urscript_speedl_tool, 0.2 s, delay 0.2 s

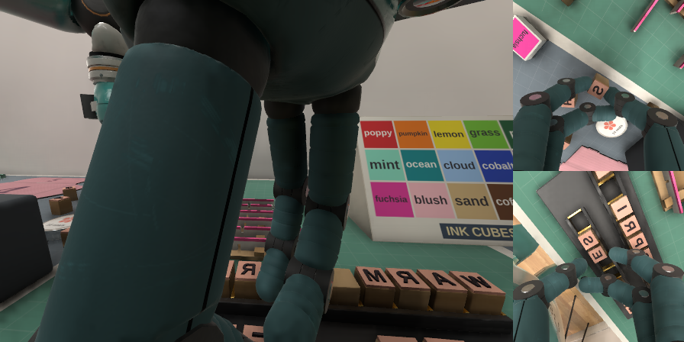R 7 73 65, 0 100 4, 53 -3 85, 7, tips 0 -21 145, 12 20 147, -12 -13 126. L -196 79 284, 0 100 1, 44 0 -90, 0, tips 0 14 145, 12 -15 147, -12 12 127. Base. Camera 125, 0 19 98, 100 0 0

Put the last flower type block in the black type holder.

speedl(in_tool([-0.108, 0.213, -0.075, 0.00, 0.02, -0.25]), a=5) # right
rq_move(240) # right
set_thumb([0.000, 0.000, 0.000]) # right
set_index([0.000, 0.000, 0.000]) # right
set_middle([0.000, 0.000, 0.000]) # right
speedl(in_tool([0.042, 0.107, -0.068, 0.01, 0.02, 0.00]), a=5) # left
rq_move(255) # left
set_thumb([0.000, 0.000, 0.000]) # left
set_index([0.000, 0.000, 0.000]) # left
set_middle([0.000, 0.000, 0.000]) # left
set_base([0.000, 0.000, 0.00])
